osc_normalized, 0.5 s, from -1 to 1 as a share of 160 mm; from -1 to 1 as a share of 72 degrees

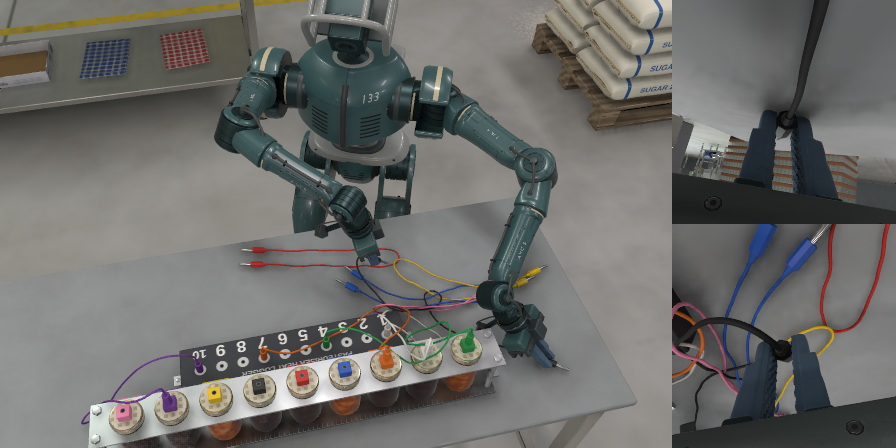R 438 128 931, -12 26 -96, -91 -41 0, 14. L 567 545 836, 20 69 -70, -96 28 0, 13. Base. Camera 1290 226 2050, -64 -14 -76, -20 98 -1

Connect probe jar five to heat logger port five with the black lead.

[0.031, -0.266, 0.087, -0.096, -0.066, 0.197, 1.00, -0.013, -0.012, 0.369, -0.010, 0.000, 0.007, 1.00, 0.000, 0.000, 0.000]
